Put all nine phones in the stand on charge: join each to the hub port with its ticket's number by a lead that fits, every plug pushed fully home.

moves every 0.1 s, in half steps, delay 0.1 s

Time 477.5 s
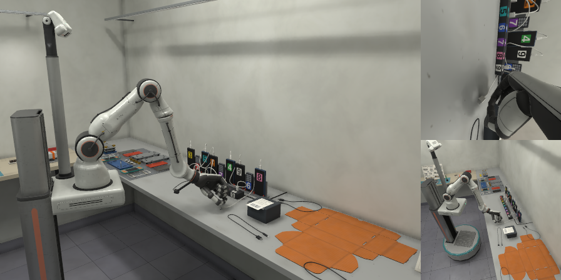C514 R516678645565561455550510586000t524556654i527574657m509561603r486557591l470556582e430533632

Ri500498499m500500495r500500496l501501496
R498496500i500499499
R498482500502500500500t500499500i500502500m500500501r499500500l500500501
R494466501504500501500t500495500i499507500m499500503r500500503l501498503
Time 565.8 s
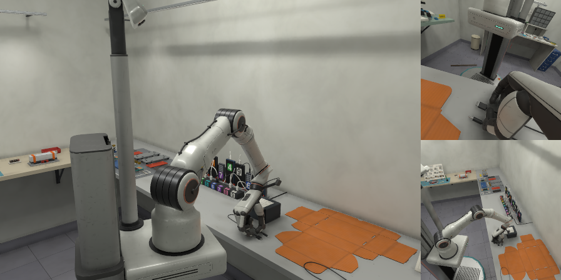C514 R546687582522594475416505447002t524549654i526584657m508562605r486557593l470556585e517556555

R500508498
R500508498
R500506498
R500498498
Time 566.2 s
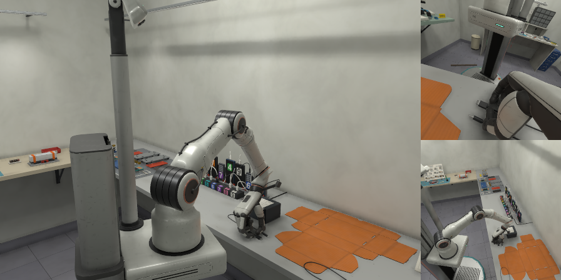C514 R546689582521594475416505447002t524549654i526584656m508562605r486557593l470556585e517558555

hold
Ri499500500
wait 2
R498498498
Rt500504500i500496500
Rt500505500i501495500
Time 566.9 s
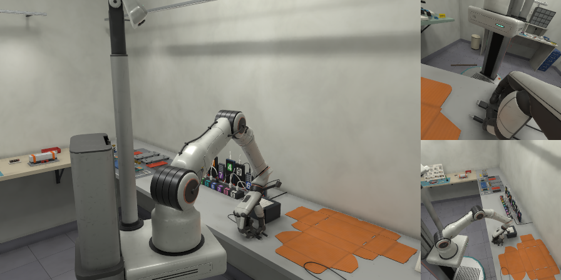C514 R546689582521594475416505447002t524549654i525584657m508562605r486557593l470556585e517558555

Ri501495500
Rt500503500i501495500
Rt500503500i501495500
Rt500503500i501495500
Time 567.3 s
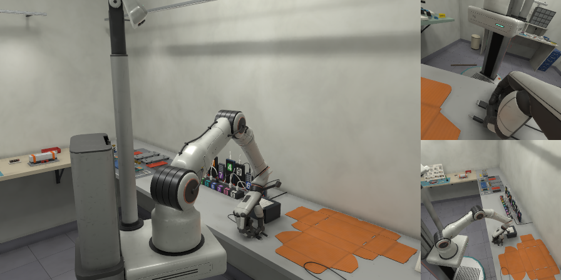C514 R546689582522594475416505447000t524554654i526579657m508562605r486557593l470556585e517558555

Rt500504500
Rt500501499i500498499
Rt501504498i501495497m500500497r500500498l501500498
Rt501507496i501492495m501499495r500500496l501501496
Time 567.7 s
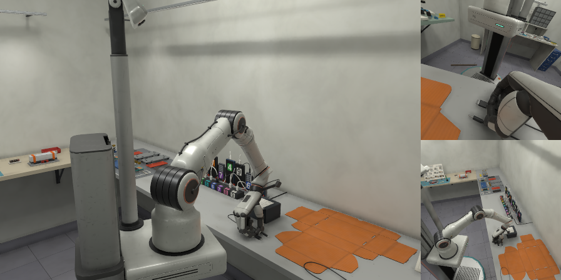C514 R546688582522594475416505447000t524557655i527575657m508562605r486557593l470556585e517558555

Rt501509496i501491495r500500496
Rm500500495r500500496l501501496
Rm500500495r500500496l501501497
R500490498m500500496r500501496l500501497
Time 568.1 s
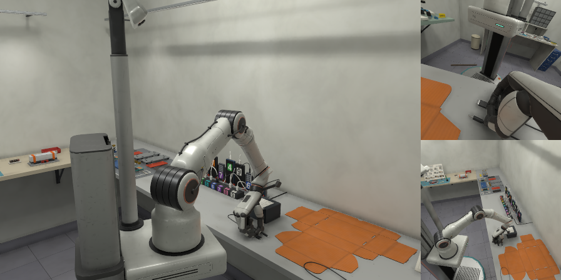C514 R546688582522594475416505447000t524557655i527575657m509561600r486557589l470557580e517558555

R500474498i501491495m500500496r500501496l500501497
R500450498502502500500t502509495m500500496r500501496l500501497
R499424496506508497500m500500496r500501496l500501497
R499402496511518492500i502491495m500501496l500501497
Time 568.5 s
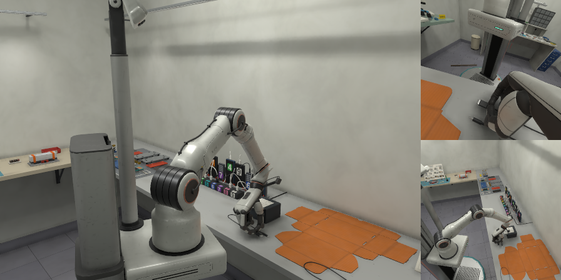C514 R546683582522595475415506447000t524557655i526575657m509562594r486558584l470558576e516554554

R499388496515530490500r499502498
R500378498520538489500
R500376498522540488500m500502499r499502498l500500499
R499378496524542488500
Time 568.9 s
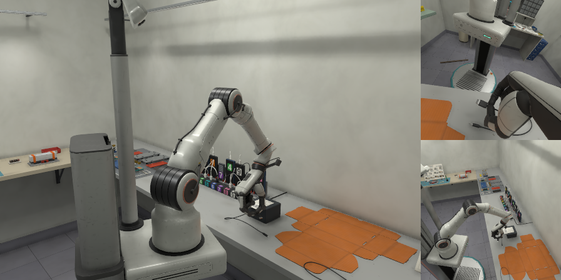C514 R546660582525595482408518466000t524557655i527574657m509563590r486560580l469559573e511533541

R499378496526542488500
R501378494526542488500
R499382494527542490500
R499384496529542489500
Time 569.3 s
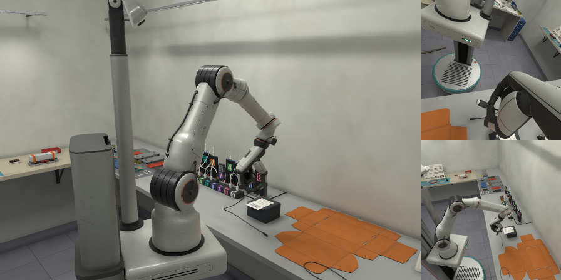C514 R547634583531595492405531501000t524557655i527574657m509564589r485561579l469559572e501515521

R497382496531540489500
R491382497533538491500
R484384501533536493500
R473386508534536495500
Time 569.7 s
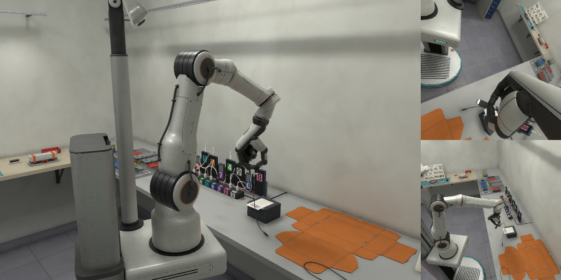C514 R546608583538592504414534537000t524557655i527574657m509564589r485561579l468559572e486505500

R456388517534532497500
R439394524535528501500
R426402530535522505500
R422416533532516507500
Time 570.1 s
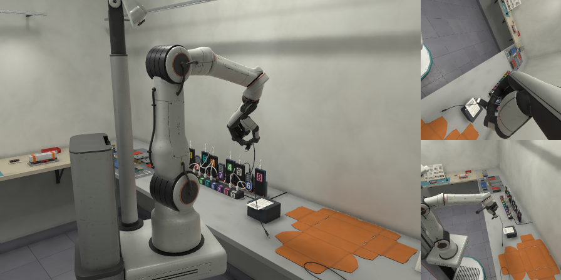C514 R538584588543589517427523565000t524557655i527574657m509564589r485561579l468559572e470503482

R426434534528512510500
R438454530522506511500
R451468524516502510500
R470482515509500507500
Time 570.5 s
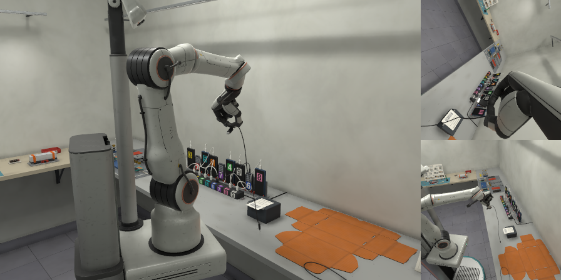C514 R522569596540586530434505575000t524557655i527574657m509564589r485561579l468559572e462505470

R487492506
hold
hold
hold
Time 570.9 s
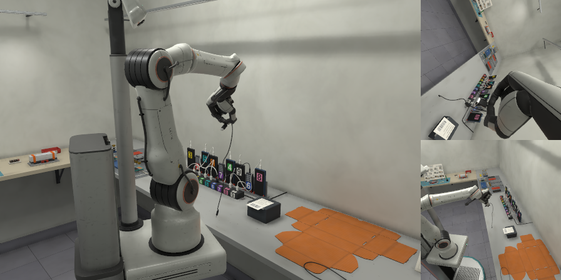C514 R517566598538586533434500575000t524557655i527574657m509564589r485561579l468559572e461505468

hold
hold
R502500498
hold
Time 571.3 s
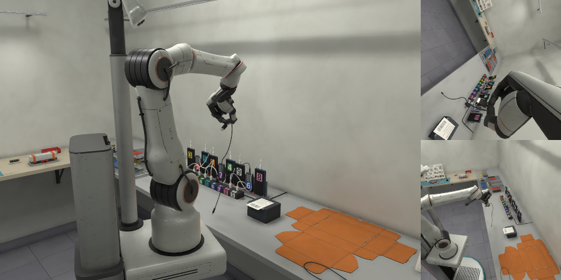C514 R518567598538586533434500575000t524557655i527574657m509564589r485561579l468559572e461505469

hold
hold
B500501500
B498506500
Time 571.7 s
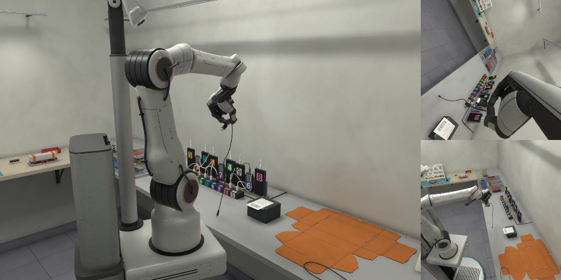C514 R518567598538586533434500575000t524557655i527574657m509564589r485561579l468559572e462505469

B496514500
B494523500
R498500502 B492532500
B490539500
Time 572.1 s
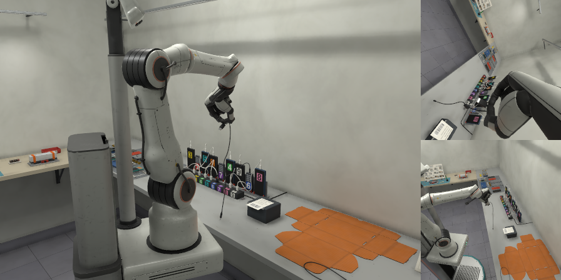C514 R515567602538586534434500575000t524557655i527574657m509564589r485561579l468559572e458505473

B488545501
B486550501
B485557500
B484561500
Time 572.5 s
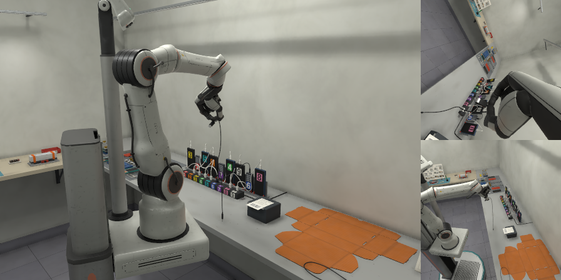C514 R503567619538586534434500575000t524557655i527574657m509564589r485561579l468559572e447505489

B483564501
B482566501
B482568500
B482567500
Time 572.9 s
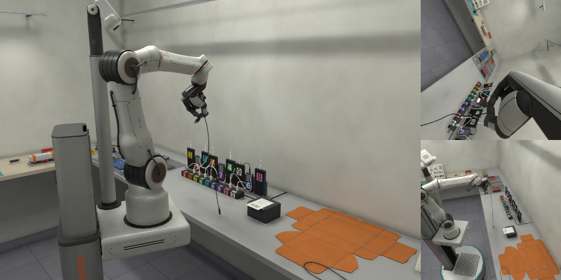C514 R486567642538586534434500575000t524557655i527574657m509564589r485561579l468559572e430505513

B482567500
B483564501
B484561501
B485556500
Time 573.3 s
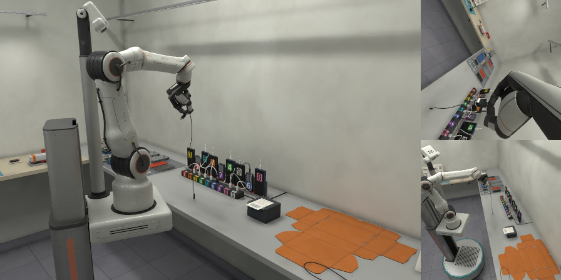C514 R468567667538586533434500575000t524557655i527574657m509564589r485561579l468559572e412505537

B486552500
B488546500
B490540500
B492532500
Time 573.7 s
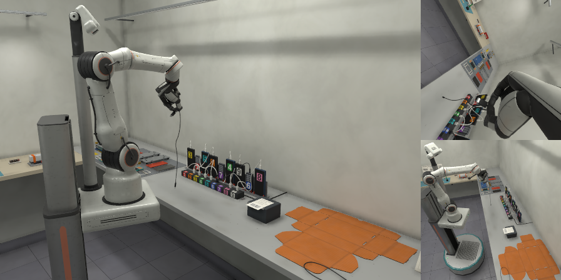C514 R454567686538586533434500575000t524557655i527574657m509564589r485561579l468559572e398505557

B493524501
B495516500
B498507500
hold
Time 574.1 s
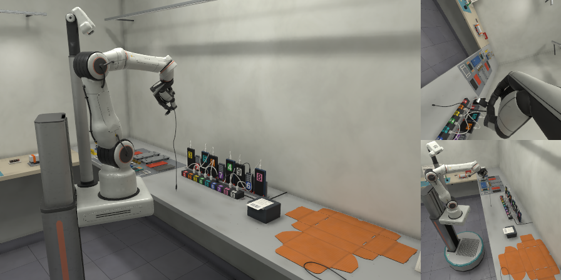C514 R447567696538586533434500575000t524557655i527574657m509564589r485561579l468559572e391505566

hold
hold
hold
hold
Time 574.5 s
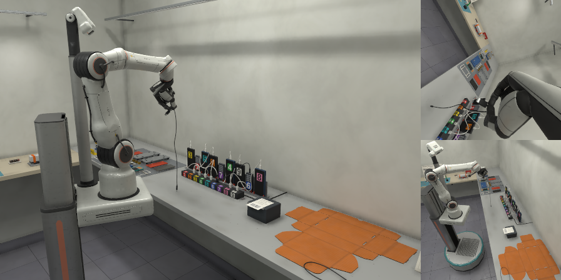C514 R447567696538586534434500575000t524557655i527574657m509564589r485561579l468559572e391505566

hold
R506512499504500501500
R512528500509502503500
R519548503511504504500
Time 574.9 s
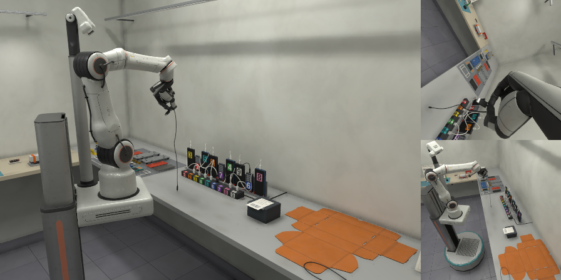C514 R447568696537586535434499575000t524557655i527574657m509564589r485561579l468559572e391505566

R525560506515504504500
R534572511516506501500
R541582516516508498500
R548584521514508496500
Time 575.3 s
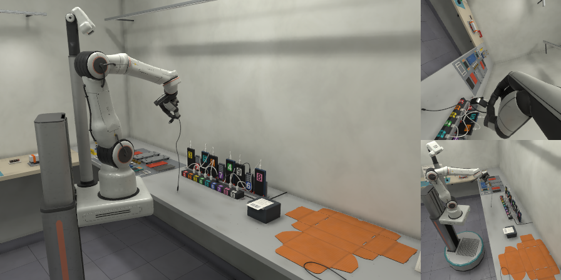C514 R452580699536583542437490577000t524557655i527574657m509564589r485561579l468559572e392504570

R552586522511508492500
R559580525508506489500
R561580527506504487500
R564576532506502485500
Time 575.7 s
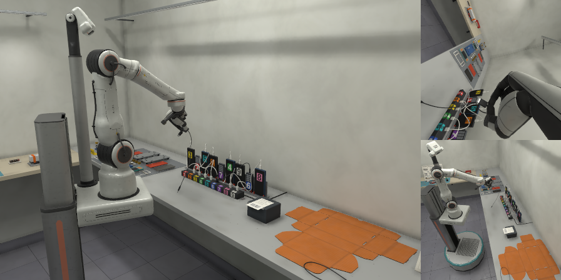C514 R464598704543578546440486579000t524557655i527574657m509564589r485561579l468559572e400503581

R564574532505502481500
R564576534505500479500
R564576534502498477500
R564578534502496475500
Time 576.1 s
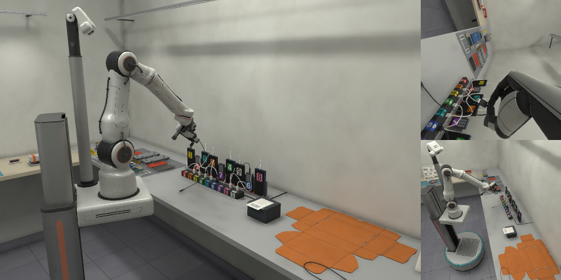C514 R478615712552571547440492579000t524557655i527574657m509564589r485561579l468559572e414504596

R560582533504496473500
R557586529503494469500
R555590528501494467500
R556596523501494465500
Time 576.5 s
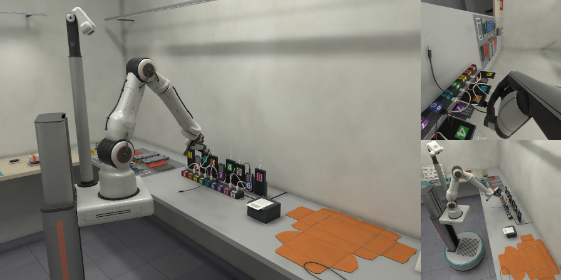C514 R492633719563560550437503577000t524557655i527574657m509564589r485561579l468559572e429512613

R557598515501494465500
R562596492500496472500
R563584474499496480500
R554564467500498488500
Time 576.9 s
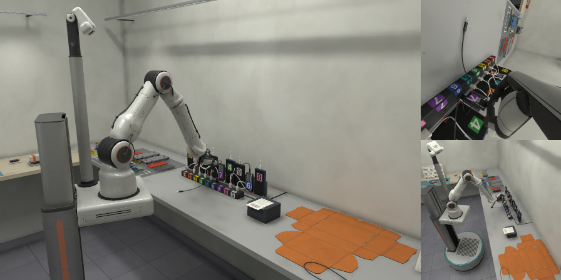C514 R506654722573545551436518575000t524557655i527574657m509564589r485561579l468559572e444526627

R544550469
R529534479
R517520489
R507510495
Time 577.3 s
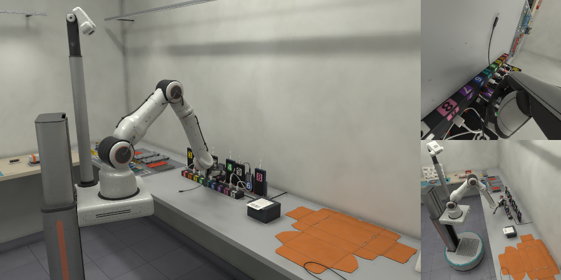C514 R516666716575541552437522574000t524557655i527574657m509564589r485561579l468559572e454535629

R504502497
hold
hold
hold
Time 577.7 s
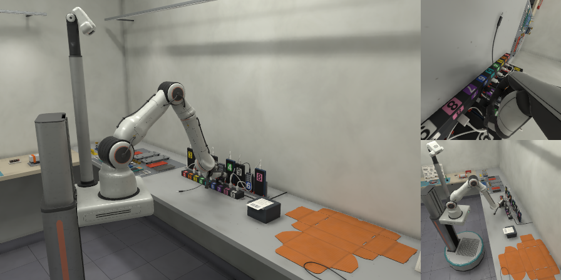C514 R517667716575541552437522574000t524557655i527574657m509564589r485561579l468559572e456537629

hold
hold
hold
hold
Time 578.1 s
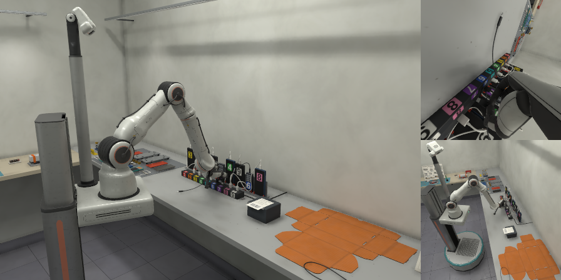C514 R517667716575541552437522574000t524557655i527574657m509564589r485561579l468559572e456537629

R498496498
hold
hold
hold
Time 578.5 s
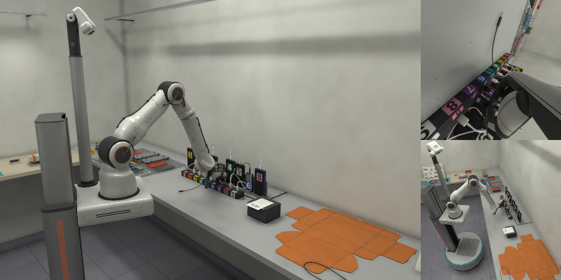C514 R517667716575541552437522574000t524557655i527574657m509564589r485561579l468559572e455536629

hold
hold
hold
hold
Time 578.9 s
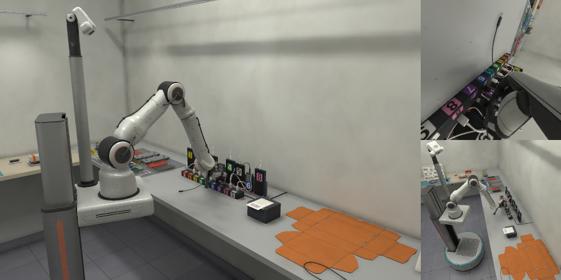C514 R517667716575541552437522574000t524557655i527574657m509564589r485561579l468559572e455536629

R504500501
R509504505
R507506505
R503506504
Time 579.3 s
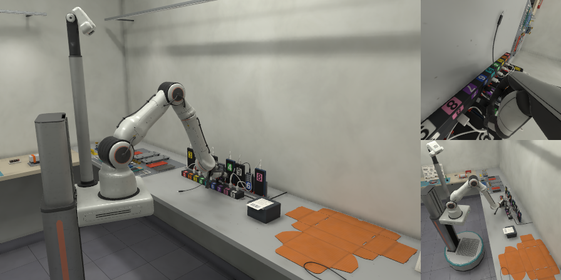C514 R518668717575541552437522574000t524557655i527574657m509564589r485561579l468559572e456537629

R501504504
R501504504
R500502502
R500500500
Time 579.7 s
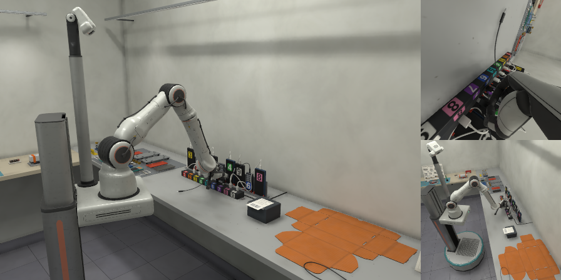C514 R519669718575541552437522574000t524557655i527574657m509564589r485561579l468559572e457539631

R500500500
R500500500502498498500
R495502495511496490500
R492506487517494481500
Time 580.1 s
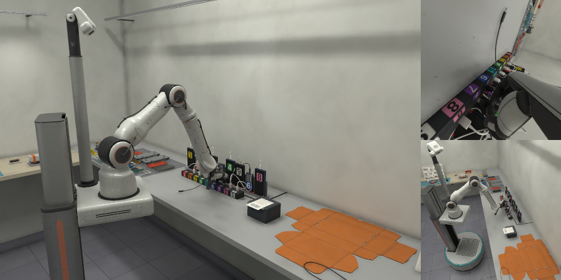C514 R519670719575540553436522574000t524557655i527574657m509564589r485561579l468559572e457540631

R489508483520492475500
R489508481521492477500
R495508483521496495500
R501506484520500511500
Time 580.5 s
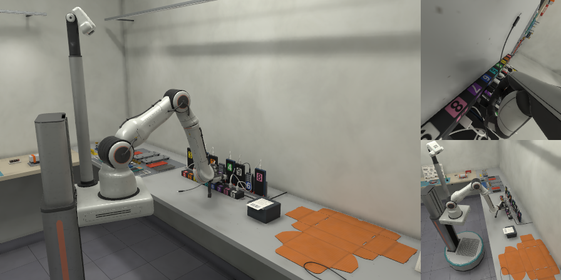C514 R517669717576521561436521573000t524557655i527574657m509564589r485561579l468559572e462547632

R506506485519500519500
R506506487519500519500
hold
R499506494505500503500
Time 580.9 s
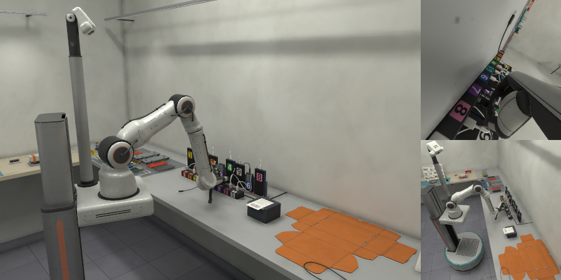C514 R518669715574520564434503575000t524557655i527574657m509564589r485561579l468559572e467552630

R497506494
hold
hold
R499508494498486500500
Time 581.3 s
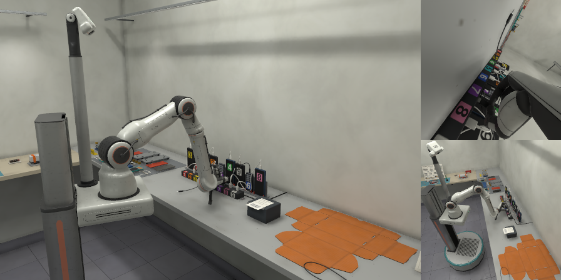C514 R519669715574519565434500575000t524557655i527574657m509564589r485561579l468559572e468553630

R499508494498478500500
R497510496500504502500
R494510501500534502500
R490512500498530500500
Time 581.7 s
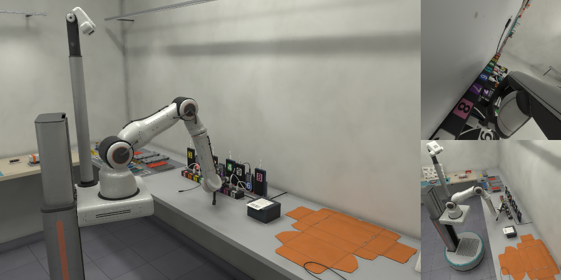C514 R519669715571519568430500572000t524557655i527574657m509564589r485561579l468559572e469554629

R495512493498500500500
R498512490500486500500
R498512490500490502500
hold
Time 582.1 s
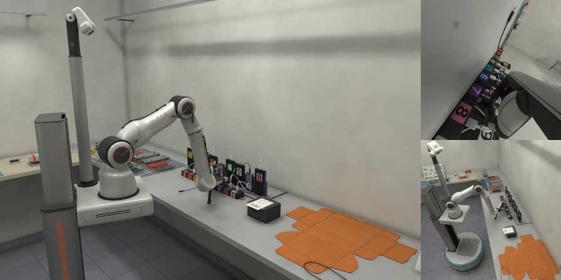C514 R519669715575519563435501576000t523557655i527574657m509564589r485561579l468559572e467553631

hold
R497504496500500500500
R497494496
R500488498
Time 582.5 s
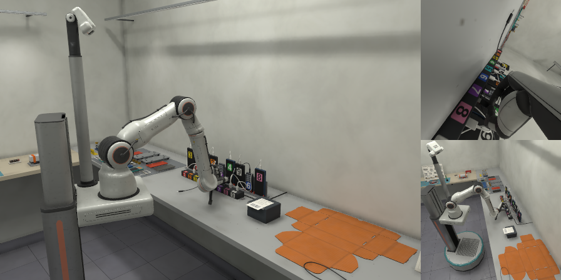C514 R519669715574519565434500575000t523557655i527574657m509564589r485561579l468559572e468553630

R500486498
R498488500493500497500
R496492503483502495500
R497492505479502493500
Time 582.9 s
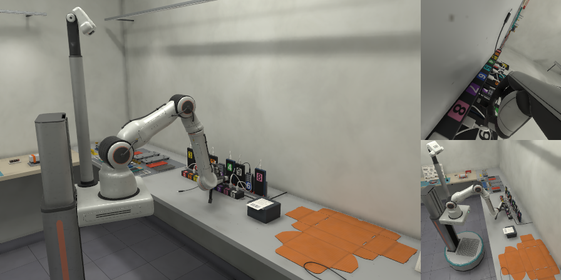C514 R519667715574520564434502575000t524556655i527574657m509564589r485561579l468559572e466550630

R497494505479502495500
R497494505481502497500
R497494505483504497500
R496496503488502498500
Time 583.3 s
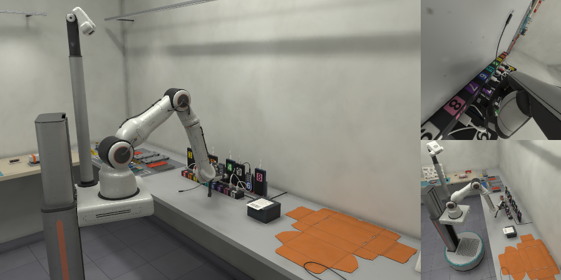C514 R518667716576526560436516575000t524556655i527574657m509564589r485561579l468559572e461544630

hold
R499498496498500500500
hold
hold
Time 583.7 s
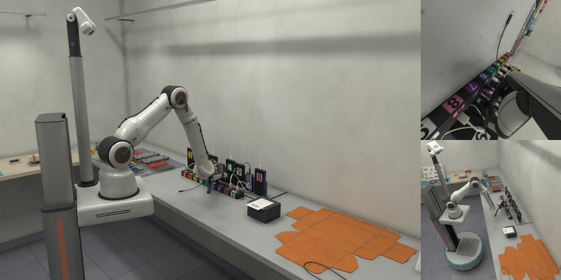C514 R518667717577529557436522574000t524556655i527574657m509564589r485561579l468559572e459541630

hold
hold
R504498499498506500500
R510500498498512500500
R510500498498514500500
